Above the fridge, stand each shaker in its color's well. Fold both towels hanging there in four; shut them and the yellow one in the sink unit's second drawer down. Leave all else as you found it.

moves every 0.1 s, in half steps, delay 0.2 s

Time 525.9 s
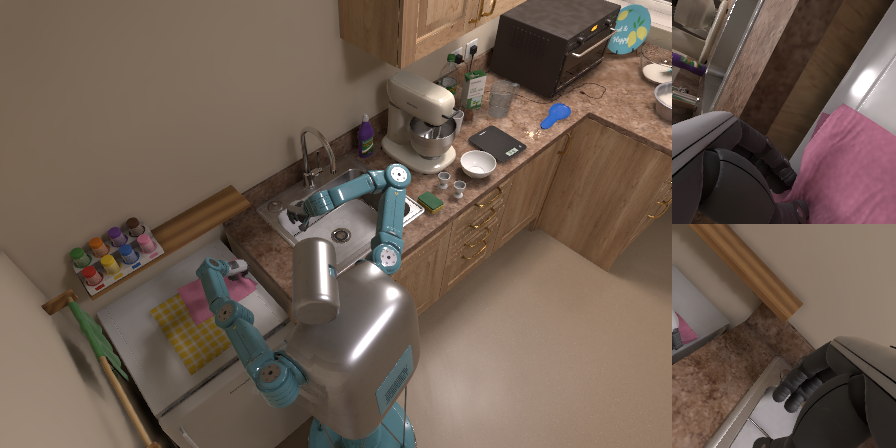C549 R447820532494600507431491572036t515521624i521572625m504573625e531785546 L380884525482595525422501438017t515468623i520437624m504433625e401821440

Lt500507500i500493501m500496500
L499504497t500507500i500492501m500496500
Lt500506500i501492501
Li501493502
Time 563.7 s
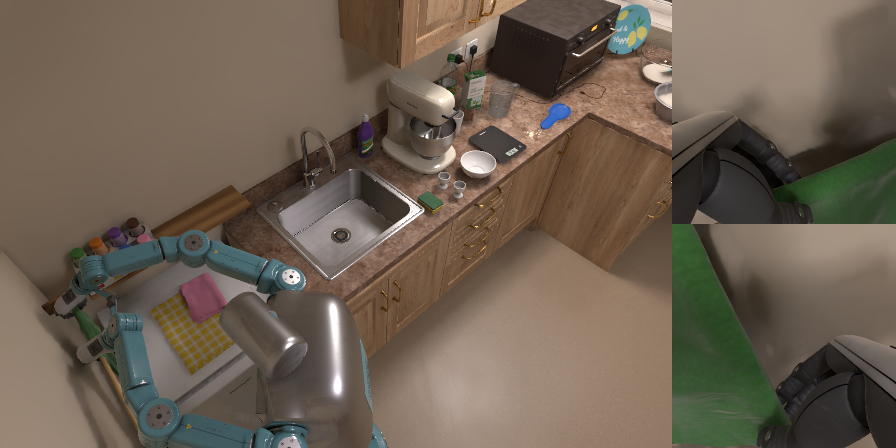C549 R277812447468590531423495436015t515531625i521561626m504562626e375780477 L306812411468588534577503564014t516471625i522441627m504443627e378780348

R501498503 L504498505
R501496503 L503494507
R501492503 L503492507
R502490504 L504488505
R502486504 L504484505
R502484504 L504482505
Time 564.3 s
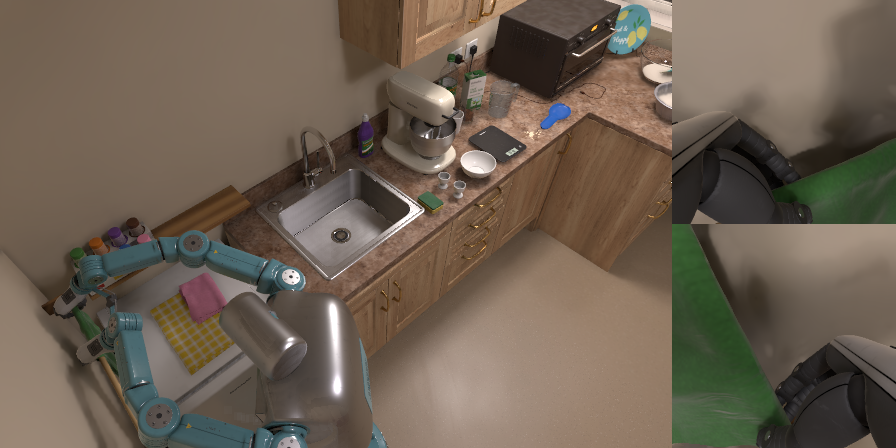C549 R277811447469590531423496436015t515530625i521561626m504561627e375779476 L306812411468588534577503564014t515471625i522441627m504443627e378779348

R502482504 L504480505
R503480502e502486494 L505476503
R503478502 L505476503
R503480502 L505478503
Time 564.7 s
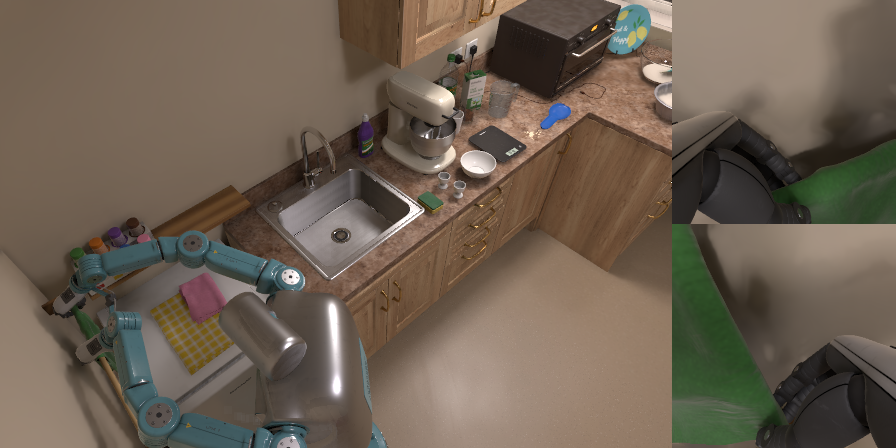C549 R277810448469590531423496436015t516531625i521561626m504561627e375779476 L306811411469589534577503563014t514471625i522441627m504442627e379779349

R503490499 L505490503t501489497i499505498
R500496500t501506498 L502494504i499504499
R502494501 L502492504
R502492501i500493498 L502490504i500505498
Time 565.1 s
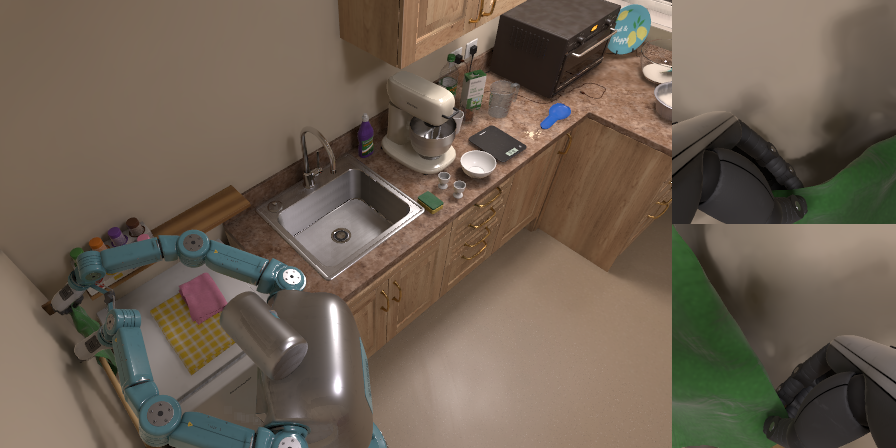C549 R277807448469590531423495436000t515541622i521557625m504555625e375777475 L306807412468588534577504563001t516463623i521449624m505444626e379778349

R500490500 L502492501t500494498i500504498
R500490500i500493498 L498492499t500496499i500503499m500503500
R501488498m500497499 L498488499t500495499i500504499m500502500
R501486498 L500484500t500494498i500505498m500502499
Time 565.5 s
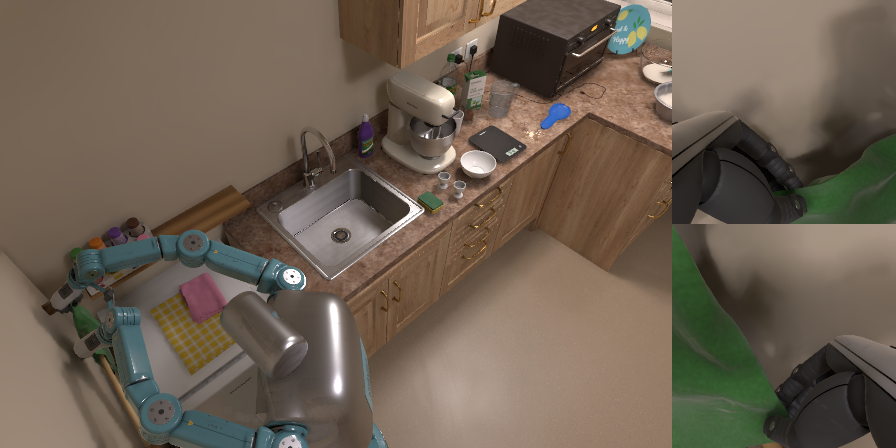C549 R277805448469590531423495436000t515541623i521556625m504555625e375777474 L307806412468588535578503563000t516462623i521448624m505449624e379777350

R500482500t501507498 L500482500t500492498i499506498m500503499
R500482500 L500482500
R500482500 L500482500t500491498
R500482500i499493498 L502482501t501491497i500507497m500504498
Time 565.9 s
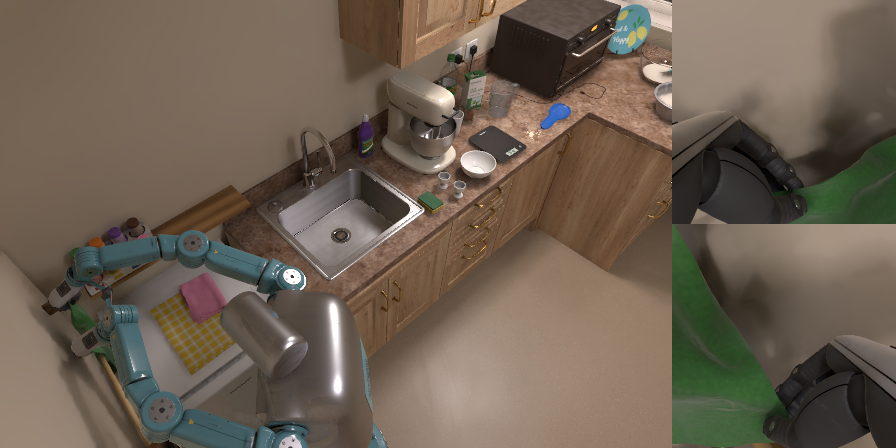C549 R277802448469590531423495436000t515540623i521555625m504555625e375776473 L307802412468588535577503563000t516462624i521448625m505449625e380776350

Lt501490496i500508497
L500496500
Rt501508497i499492497
Rm500496498
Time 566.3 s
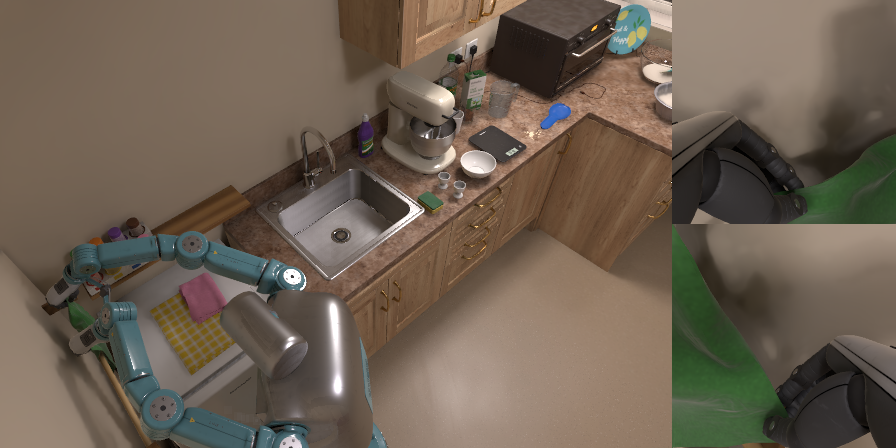C549 R278799448469590531423495436000t515540623i521555625m504555625e375775471 L307799412468588535577503563000t516462624i521449625m504450625e381775351

hold
Rm500497499
hold
hold
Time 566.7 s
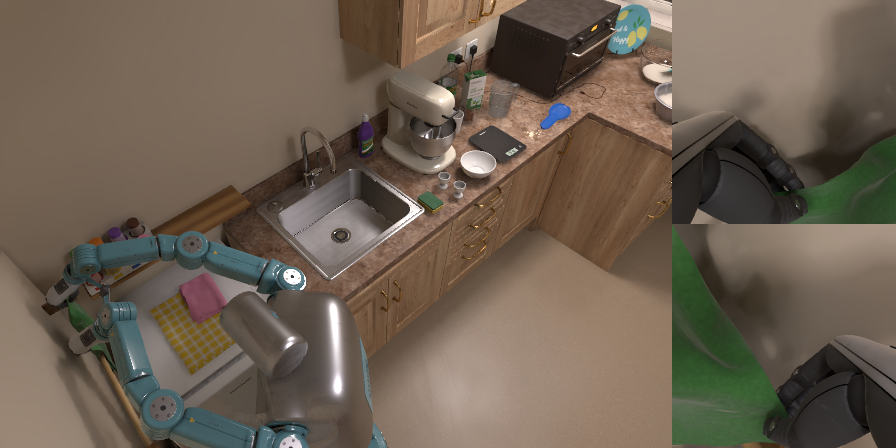C549 R278799448469590531423495436000t515540623i520555625m504555625e375775471 L307799412468588535577503563000t516463624i521449625m504450625e381775351

hold
hold
hold
hold
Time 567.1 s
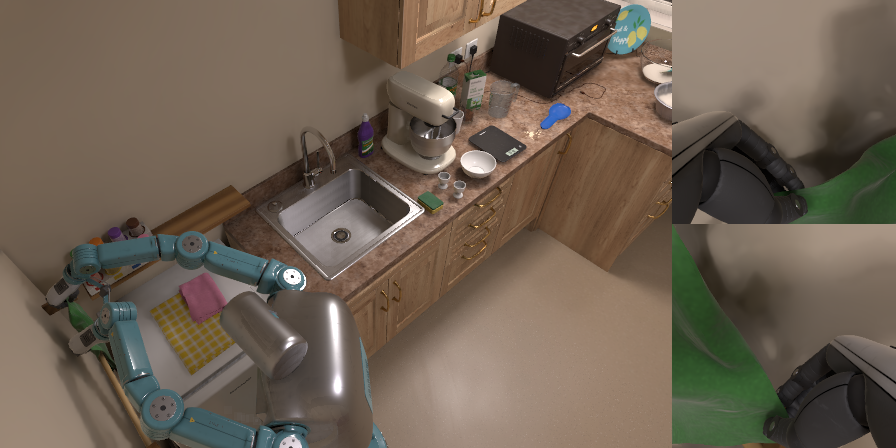C549 R277799448469590531423495436000t515540623i520555625m504555625e375775471 L307799412468588535577503563000t516463624i521449625m504450625e381775351

hold
R502498501 L503500499
R512496503500502500500t502512496i500490496m501495498 L510498499500502500500t501485495i499510496m500505498
R525494506498506499500t502513496 L521494501498506499500
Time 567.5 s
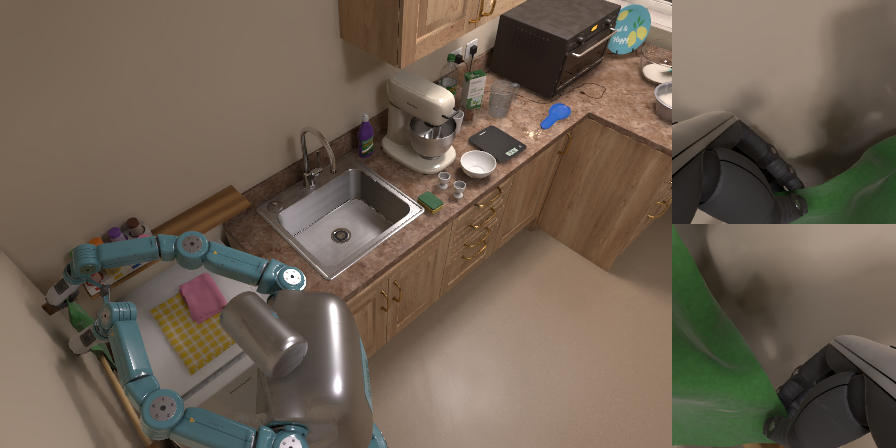C549 R278799448469590531423495436000t515540623i520555625m504555625e375775471 L307799412468588535577503563000t516463624i521449625m504450625e381775351

R543490511498510496500i500489496 L538488503498510499500t501484495
R558486514496512495500t501514495e532474557 L550484504499512497500i498510496
R564484515496512495500m500494497e539470558 L554484504498512496500m501505497e507480471
R566486516496512495500i498488495e538474551 L553486503497512498500t501484494i499512495m501506497e505476477
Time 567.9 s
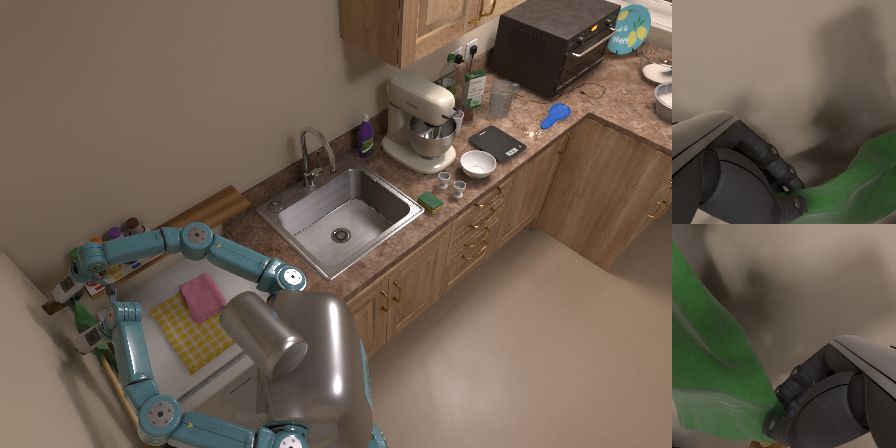C549 R284798450472591531420496440000t516541623i522555626m505555625e378772478 L313798412470589536581503559000t516462624i522449625m504450625e381773348

R566488516494512494500e538478548 L548488503497514498500
R566490516494514494500 L543492504495518497500
R565492513493518496500 L538494503493518496500
R566496512491520496500 L537498502492518497500
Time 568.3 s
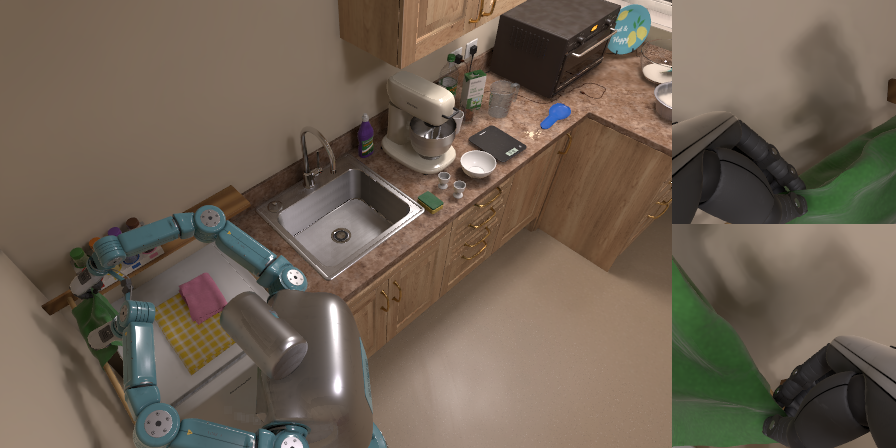C549 R299795453477593530415496448000t515540623i521555626m505555625e387767490 L324795413475590536586503551000t516462624i523450625m505450625e382769341

R567498510491520496500 L535500501492520497500
R567500510491520496500 L534500503492520497500
R566500509489520495500e539492532 L532500502494520498500
R566500512489520495500 L532500502494520498500
